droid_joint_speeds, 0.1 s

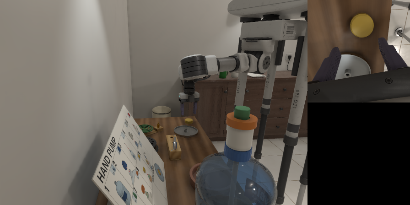R joints -5 92 108 136 101 76 -26, 395 -282 74, 0 1 -100, -96 27 1, 67. Torso joints 667. Base. Camera 1105 607 504, -45 -84 -31, -88 48 -2

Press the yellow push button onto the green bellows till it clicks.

[0.20, -0.18, 0.03, -0.13, 0.12, 0.07, -0.11, 0.40, 0.009, 0.000, 0.000, 0.00]
